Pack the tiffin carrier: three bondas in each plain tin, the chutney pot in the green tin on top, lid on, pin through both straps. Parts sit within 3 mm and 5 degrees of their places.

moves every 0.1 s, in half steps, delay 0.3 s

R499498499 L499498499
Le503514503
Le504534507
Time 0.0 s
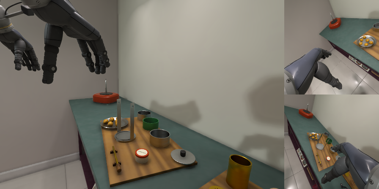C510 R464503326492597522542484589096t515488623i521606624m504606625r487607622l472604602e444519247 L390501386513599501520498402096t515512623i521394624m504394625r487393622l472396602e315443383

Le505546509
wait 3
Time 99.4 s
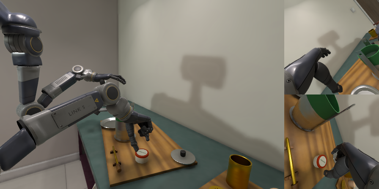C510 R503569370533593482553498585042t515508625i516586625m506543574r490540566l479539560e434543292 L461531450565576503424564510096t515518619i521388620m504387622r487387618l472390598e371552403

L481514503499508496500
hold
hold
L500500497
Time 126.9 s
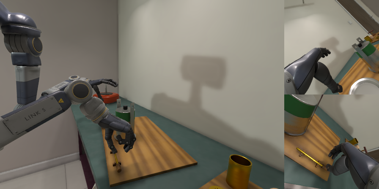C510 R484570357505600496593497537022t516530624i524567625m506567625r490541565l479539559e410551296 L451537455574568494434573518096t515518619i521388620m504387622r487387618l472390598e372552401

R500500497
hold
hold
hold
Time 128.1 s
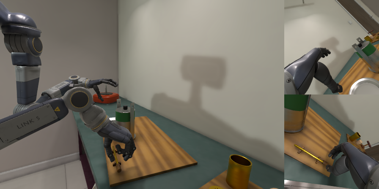C510 R484573353500600500594500534027t515526625i524568626m506568625r490540566l479539560e404552296 L451537455574568494434573518096t515518619i521388620m504387622r487387618l472390598e372552401

R499536499
R499532499500500500500
R499526499
R499518499
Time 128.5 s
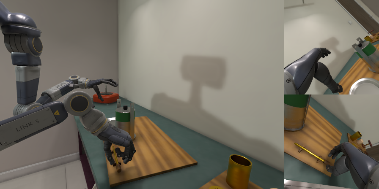C510 R484577353500600500594500534027t515526625i524568626m506568625r490540566l479539560e402552297 L451537455574568494434573518096t515518619i521388620m504387622r487387618l472390598e372552401

R499510499
R499502499500500500500
hold
hold
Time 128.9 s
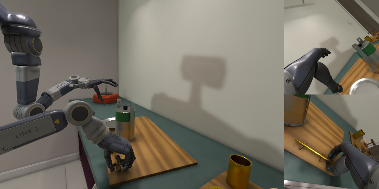C510 R484582353500600500594500534027t515526625i524568626m506568625r490540566l479539560e399552298 L451537455574568494434573518096t515518619i521388620m504387622r487387618l472390598e372552401

Rt500505500i500494500m500495500
Rt500506500
Rt500506500i500493500m500495500
Rt500505500i500493500m500495500
Rt500505500i500493500m500495500
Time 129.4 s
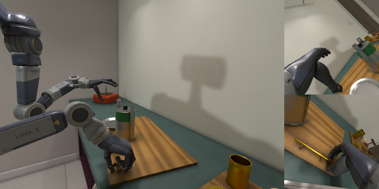C510 R484583353500600500594500534025t515527625i524566626m506567626r490540566l479539560e399552298 L451537455574568494434573518096t515518619i521388620m504387622r487387618l472390598e372552401

Rt500500499i500498499m500494500
Rm500494500
R499500499t501509497i499494498m500498498r500500499
Rt501517496i499491498m500497497r500500497l500500497
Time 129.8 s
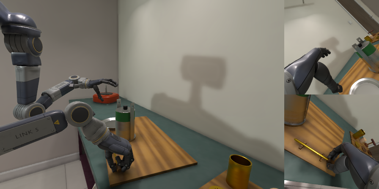C510 R484583353500600500594500534013t515532625i524559627m506560626r490540566l479539560e399552298 L451537455574568494434573518096t515518619i521388620m504387622r487387618l472390598e372552401

Rt502521494i498489497m500494496l501500497
Ri498488496r500500497
Rm499492496r500500497l501501497
Rr500500497
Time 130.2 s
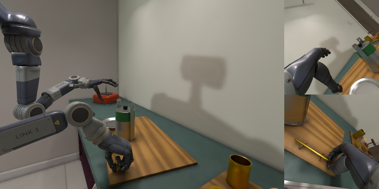C510 R484583353500600500594500534010t515533624i524558626m506559625r490540565l479539559e399552298 L451537455574568494434573518096t515518619i521388620m504387622r487387618l472390598e372552401

Ri497488496r500500497l500500498
Rr500500497l500500498
R499494499t502521493i496487495m500491496l500500498
R499476499501498499500t503525490i496485494m500489495r500501497l500501498
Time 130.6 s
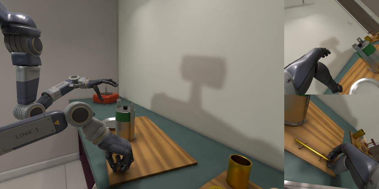C510 R484583353500600500594500534009t515534624i525558626m506559625r490540561l479540555e399552298 L451537455574568494434573518096t515518619i521388620m504387622r487387618l472390598e372552401

R500456500503496495500t503526490i496484494
R504450502509490486500l500501499
R509456508514486480500r499501499l500501499
R516462509516484475500
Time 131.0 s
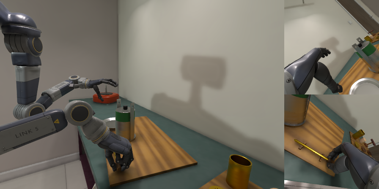C510 R484581353500600500594500534009t515534624i524558626m506558625r491540558l479540553e400552298 L451537455574568494434573518096t515518619i521388620m504387622r487387618l472390598e372552401

R520464514517482474500
R527464516517484474500r500502499
R533466519517484474500
R537466520517484474500
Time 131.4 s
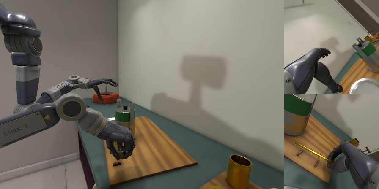C510 R486571355514599510589484542009t514534624i523557626m506558625r490542557l478541551e395552299 L451537455574568494434573518096t515518619i521388620m504387622r487387618l472390598e372552401

R541462522517486474500
R547458528518486476500
R551454533518484476500
R556450536517484474500
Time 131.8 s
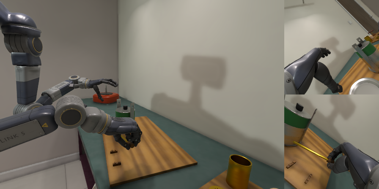C510 R494563360530592524578462549009t514534624i523557626m506558625r490543556l478542551e394552300 L451537455574568494434573518096t515518619i521388620m504387622r487387618l472390598e372552401

R559446539517486474500e578490470
R556448539517488477500
R548456532517488480500
R530470524512490484500
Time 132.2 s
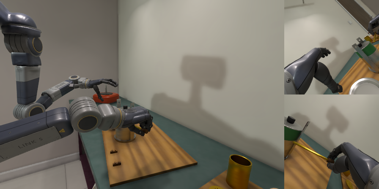C510 R507553368543581540563442551009t514534624i523557626m506558625r490543556l478542551e406551296 L451537455574568494434573518096t515518619i521388620m504387622r487387618l472390598e372552401

R516484512508494491500
R505492506504498496500
hold
R497498500501500499500
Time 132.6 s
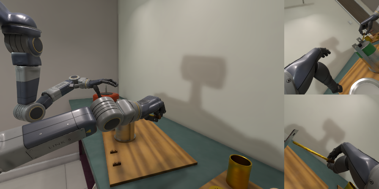C510 R517544375550569552548428549008t514534624i523557626m506558625r490543556l478542551e421548290 L451537455573568494434573518096t515518619i521388620m504387622r487387618l472390598e372552401

hold
hold
R496498501504500504500
R493498504508498509500
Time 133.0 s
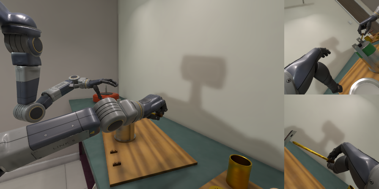C510 R518543377551567554546426548008t514534624i523557626m506558625r490543556l478542551e422547289 L451537455574568494434573518096t515518619i521388620m504387622r487387618l472390598e372552401

R491498505508498509500t505526490
R494498503507498507500
R496498501
R499500499501500501500
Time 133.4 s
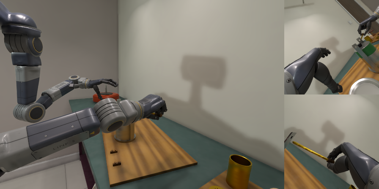C510 R518543377549567556548426546008t514534624i523557626m506558625r490543556l478542551e422547289 L451537455574568494434573518096t515518619i521388620m504387622r487387618l472390598e372552401

hold
R497498500
hold
hold
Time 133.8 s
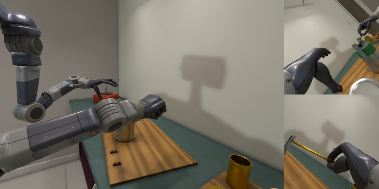C510 R517543378546567558551426545008t514534624i523557626m506558625r490543556l478542551e422547289 L451537455574568494434573518096t515518619i521388620m504387622r487387618l472390598e372552401

R494498503
R488498508499500499500
R485498511
R485498511
